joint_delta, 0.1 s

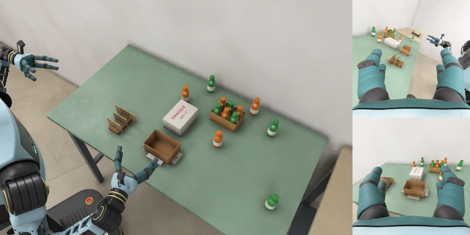R joints -24 8 39 144 -89 66 -133, 400 -251 261, 79 60 -7, 60 -80 -7, 112, tips 19 -66 131, 19 66 131, -19 66 131, -19 -66 131. L joints -26 16 66 131 -51 96 -120, 280 327 285, 54 -84 -7, -76 -52 39, 112, tips 19 66 131, 19 -66 131, -19 -66 131, -19 66 131. Torso joints 743. Base. Camera 268 -718 1141, 31 49 -81, 83 -56 -2

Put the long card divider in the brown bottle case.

R500500501499502501499500 L500499500502500499501500 B500516491
